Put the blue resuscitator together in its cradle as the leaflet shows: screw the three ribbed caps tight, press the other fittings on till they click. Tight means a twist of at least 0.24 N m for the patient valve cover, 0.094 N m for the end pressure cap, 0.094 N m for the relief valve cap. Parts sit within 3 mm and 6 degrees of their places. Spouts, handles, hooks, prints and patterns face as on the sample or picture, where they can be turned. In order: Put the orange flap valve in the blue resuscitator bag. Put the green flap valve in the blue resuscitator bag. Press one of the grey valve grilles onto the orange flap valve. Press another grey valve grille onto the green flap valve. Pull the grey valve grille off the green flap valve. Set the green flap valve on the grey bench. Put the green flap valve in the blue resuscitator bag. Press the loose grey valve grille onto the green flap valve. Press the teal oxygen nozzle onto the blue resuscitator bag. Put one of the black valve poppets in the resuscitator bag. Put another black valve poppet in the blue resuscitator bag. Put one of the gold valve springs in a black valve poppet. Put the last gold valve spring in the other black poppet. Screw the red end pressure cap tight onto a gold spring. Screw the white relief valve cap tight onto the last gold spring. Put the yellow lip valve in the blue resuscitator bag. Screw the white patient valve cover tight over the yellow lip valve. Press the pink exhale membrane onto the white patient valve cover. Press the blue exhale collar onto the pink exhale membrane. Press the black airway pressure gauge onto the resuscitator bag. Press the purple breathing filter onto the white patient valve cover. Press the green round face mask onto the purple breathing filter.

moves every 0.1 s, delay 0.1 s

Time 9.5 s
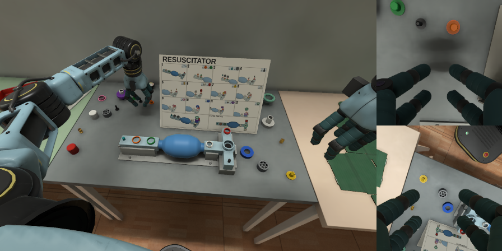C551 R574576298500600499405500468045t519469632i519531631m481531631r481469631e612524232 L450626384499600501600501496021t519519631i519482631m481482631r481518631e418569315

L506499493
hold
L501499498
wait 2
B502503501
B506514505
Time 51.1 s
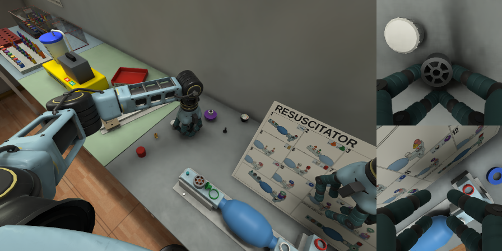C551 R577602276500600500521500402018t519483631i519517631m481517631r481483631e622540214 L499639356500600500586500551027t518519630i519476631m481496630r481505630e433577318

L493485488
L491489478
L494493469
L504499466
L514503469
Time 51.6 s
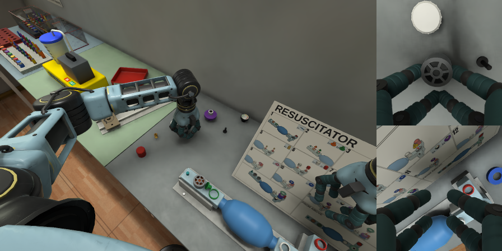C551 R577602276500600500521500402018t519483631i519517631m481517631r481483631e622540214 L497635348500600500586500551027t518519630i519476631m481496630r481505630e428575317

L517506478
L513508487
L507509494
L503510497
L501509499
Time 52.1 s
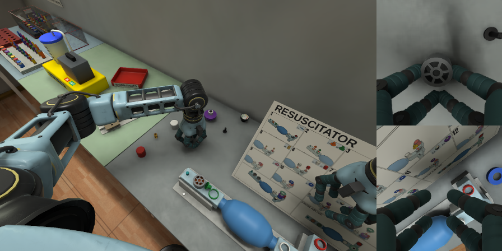C551 R577602276500600500521500402018t519483631i519517631m481517631r481483631e621540214 L502638341500600500586500551027t518519630i519476631m481496630r481505630e430578316

L500508499t501476489i499539479m500533475r500467475
L499505499500499500500t500491497i500515495m500513493r500487493
Lt500501500i500499500m500499500r500501500
Lt499503500i500497500m500497500r500503500
Lt500505500i500496500m500495500r500505500
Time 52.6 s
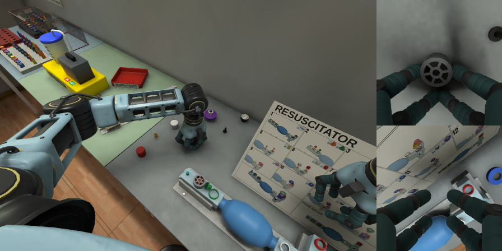C551 R577602276500600500521501402018t519483631i519517631m481517631r481483631e622540214 L502640341500600500586500551031t518520630i519473631m481494631r481507631e430579316

Lt500514501i500488500m500478500r500522500
Lm500478501r500522501
Lt500506501i500496500m500483500r500517500
Lt500499500i500504500m500492500
Li500506500
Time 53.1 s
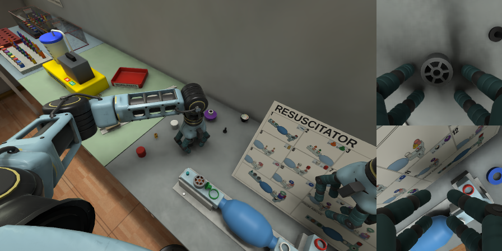C551 R577602276500600500521500402018t519483631i519517631m481517631r481483631e622540214 L502640341500600500586500551053t518533631i519464631m481472631r481528631e430579316

Lm500498500r500502500
hold
L500498500
L500493499
L500486499
L499483499500503500500
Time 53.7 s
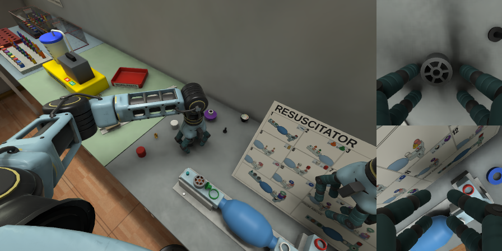C551 R577602276500600500521500402018t519483631i519517631m481517631r481483631e622540214 L502640341500600500586500551046t518531631i519469631m481470631r481530631e430579316

L497483499500507500500
L496485498500519500500
L495487498500529500500
L495490498500531500500
L496493498500526500500
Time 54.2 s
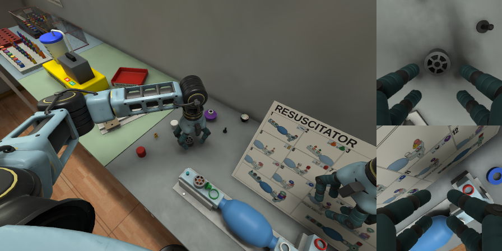C551 R577602276500600500521500402018t519483631i519517631m481517631r481483631e622540214 L501633341500600500594500535046t518531631i519469631m481470631r481531631e429576317

L497497499500515500500
L498499499500507500500
hold
hold
hold
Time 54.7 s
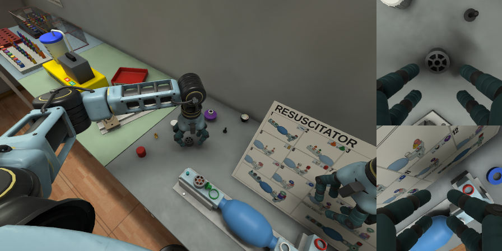C551 R577602276500600500521500402018t519483631i519517631m481517631r481483631e622540214 L501632340500600500599500512046t518531631i519469631m481470631r481531631e428574317

L499503499
L498508498
L497516498
L497520498
L498519498
L499514498t501495500i500505500m500505500r500495500
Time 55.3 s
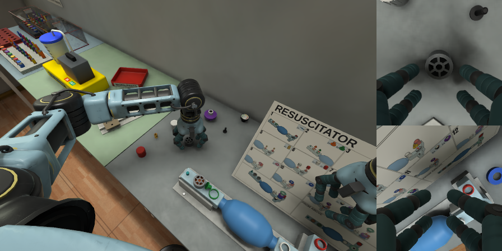C551 R577602277500600500521501402018t519483631i519517631m481517631r481483631e622540214 L500637340500600500599500513046t518531631i519469631m481470631r481531631e427576316

L500508499
Lt500495500i500505500m500505500r500495500
Lt500495500i500506500m500505500r500495500
Lt500495500i500506500m500505500r500495500
Lt500495500i500506500m500505500r500495500
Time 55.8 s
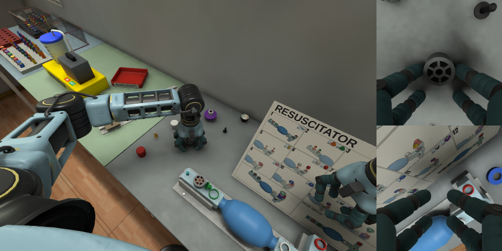C551 R577602277500600500521501402018t519483631i519517631m481517631r481483631e622540214 L500640340500600500599500513033t519524631i519475631m481476631r481524631e428577316

Lt500501500i500500499m500505500r500495500
Li500500499m500505500r500495500
Lm500505500r500495500
Lm500505500r500495500
Lm500505500r500495500
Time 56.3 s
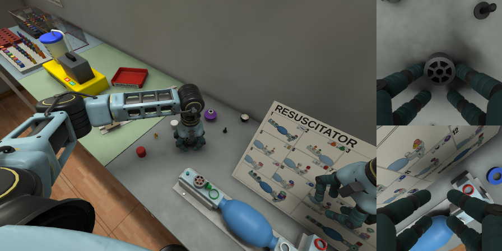C551 R577602277500600500521500402018t519483631i519517631m481517631r481483631e622540214 L500640340500600500599500513034t519525631i519475631m481483631r481517631e428577316

Lm500505500r500495500
Lm500505500r500495500
Lm500505500r500495500
Lm500505500r500495500
Lm500505500r500495500
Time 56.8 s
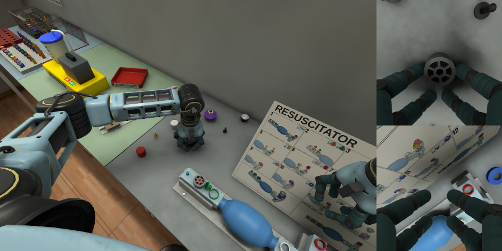C551 R577602277500600500521500402018t519483631i519517631m481517631r481483631e622540214 L500640340500600500599500513034t519525631i519475631m481490631r481510631e428577316

Lm500505500r500495500
Lt500487496i500519494m500518491r500483491
Lt500474489i500537482m500533476r500467476
Lt500466482i500547469m500541461r500459461
L499498499t500468484m500540462r500460463
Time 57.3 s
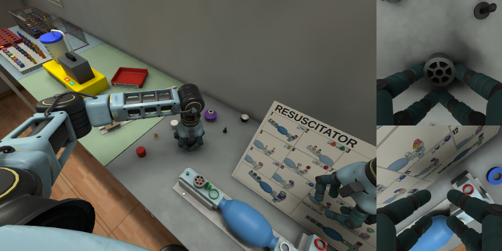C551 R577602277500600500521500402018t519483631i519517631m481517631r481483631e622540214 L500640340500600500599500513028t519522630i519478631m481495631r481505630e428577316

L499493499
L500484497
L502471490500501500500
L505461481500503500500
L508458466500506500500
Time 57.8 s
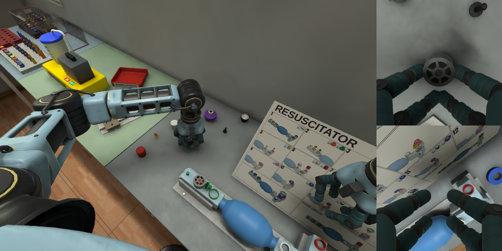C551 R577602276500600500521500402018t519483631i519517631m481517631r481483631e622540214 L500634338500600500599500512027t519521629i519478631m481496630r481505630e427576316

L511461455500509500500
L513467445499510500500
L515472440499511500500
L516477437499511500500
L516481436499511500500
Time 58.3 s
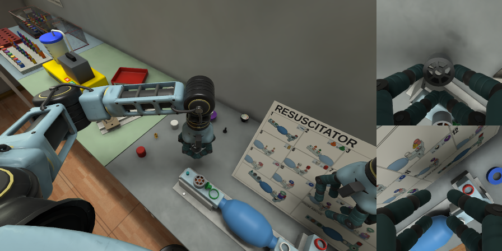C551 R577602277500600500521500402018t519483631i519517631m481517631r481483631e622540214 L506619318500600501600500499027t519521629i519478631m481496630r481505630e429573318

L516484436499511500500e532495507
L516487435499511501500e535491509
L515493438499511501500e538489508
L513499443499510500500e538489505
L509505458499508500500t500470485i500547468e528495502
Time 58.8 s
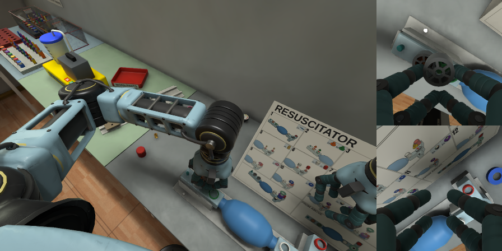C551 R577602277500600500521500402018t519483631i519517631m481517631r481483631e622540214 L512613292500600501599500483027t519521629i519478631m481496630r481505630e441571321

L505509473499506500500e517499500
L502508487
hold
hold
hold
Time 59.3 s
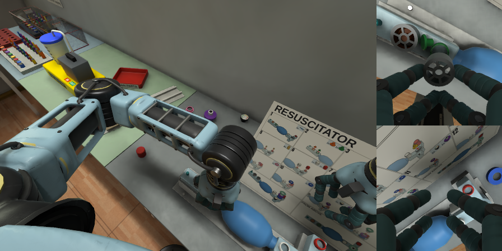C551 R577602277500600500521500402018t519483631i519517631m481517631r481483631e622540214 L515616283500600500597500477027t519521629i519478631m481496630r481505630e449570321

hold
L500504503500505500500
L500508507500508500500
L500515508500508500500
L499518505500505500500
L499517502
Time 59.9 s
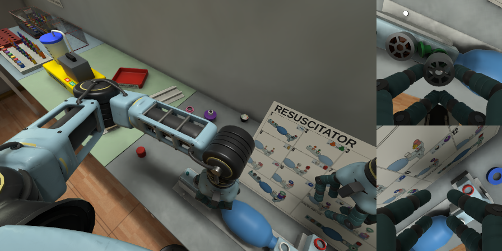C551 R577602277500600500521501402018t519483631i519517631m481517631r481483631e621540214 L515620285500600500595500470027t519521629i519478631m481496630r481505630e448571321

L499514500
L499511499
L499510499
L499509499
L499511499
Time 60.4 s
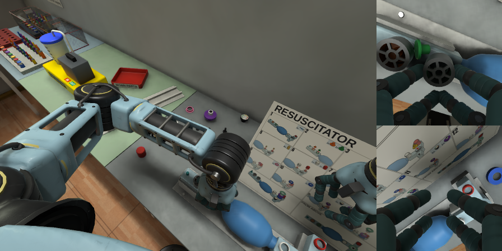C551 R577602277500600501521501402018t519483631i519517631m481517631r481483631e622540215 L515625286500600500595500469027t519521629i519478630m481496630r481505630e447573321

L499513499
L499515499499500500500t500469485i500546470
hold
hold
L500500501500500500500
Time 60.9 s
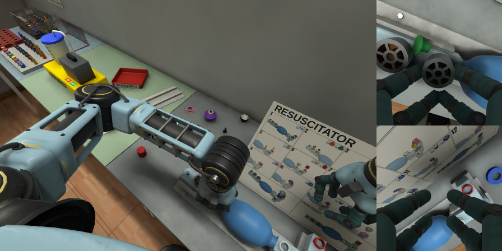C551 R577603277500600501521501402018t519483631i519517631m481517631r481483631e622540215 L515626287501600502595500469027t519520629i519477630m481496630r481505630e448573321

hold
hold
hold
L499502500
L499501500
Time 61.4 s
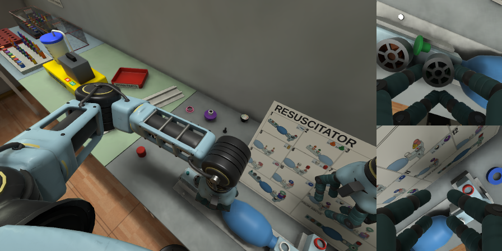C551 R577602277500600501521501402018t519483631i519517631m481517631r481483631e622540215 L515625286500600503595500468027t519520629i519477630m481496630r481505630e448573321

Lm500539462r500461463
L499500499m500538462r500462463
L499499499m500538463
L499498499
Lr500462464
L499497499t500472487i500543474m500536468r500464469
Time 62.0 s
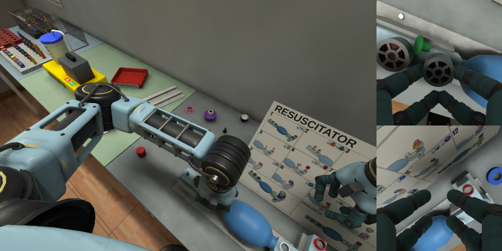C551 R577602277500600500521500402018t519483631i519517631m481517631r481483631e621540214 L515625286500600502595500468027t519521629i519477630m481495630r481504630e448573321

L499496499t500487496i500522492m500519489r500482489
R499500499 L499496499500499500500t500501500i500499500m500499500r500501500
L499497500t500502500i500497500m500497500r500503500
L499497500500500500500t500504500i500496500m500496500r500504500
Lt500510500i500490500m500483500r500517500
